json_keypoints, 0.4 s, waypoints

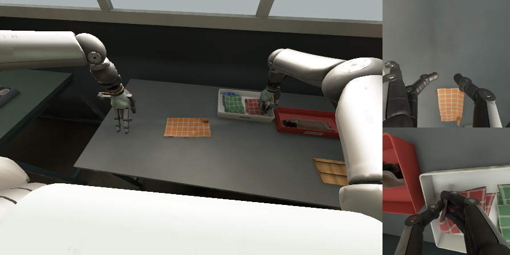R 680 -390 871, -1 -21 -98, 7 97 -21, 1, tips 0 -12 145, 23 -1 145, 0 6 148, -23 1 145. L 501 334 955, 1 0 -100, 100 -4 1, 30, tips 0 25 145, 23 -95 136, 0 -23 147, -23 -102 129. Base. Head 5 56. Camera 127 7 1443, 55 5 -83, 9 -100 0
{"right": {"points": [680.9, -364.2, 988.0, 679.1, -399.7, 873.0, 680.6, -379.5, 868.6], "thumb": [0.0, -12.1, 144.6], "index": [23.0, -1.0, 144.8], "middle": [0.0, 6.4, 147.8], "ring": [-23.0, 0.5, 145.5]}, "left": {"points": [499.9, 334.2, 1074.6, 526.1, 332.9, 954.8, 476.1, 335.0, 954.3], "thumb": [0.0, 24.6, 144.6], "index": [23.0, -95.1, 135.5], "middle": [0.0, -23.2, 146.7], "ring": [-23.0, -102.5, 129.0]}, "base": [0.0, 0.0, 0.000], "head": [0.086, 0.978]}

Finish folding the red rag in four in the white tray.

{"right": {"points": [682.2, -363.6, 983.2, 680.5, -407.2, 871.0, 680.7, -388.0, 865.3], "thumb": [0.0, -3.6, 141.6], "index": [23.0, -1.1, 144.7], "middle": [0.0, -2.7, 143.9], "ring": [-23.0, -0.8, 145.0]}, "left": {"points": [499.7, 334.0, 1074.7, 526.1, 332.6, 954.9, 475.9, 334.8, 954.4], "thumb": [0.0, 24.8, 144.5], "index": [23.0, -99.6, 131.5], "ring": [-23.0, -102.6, 128.9]}}
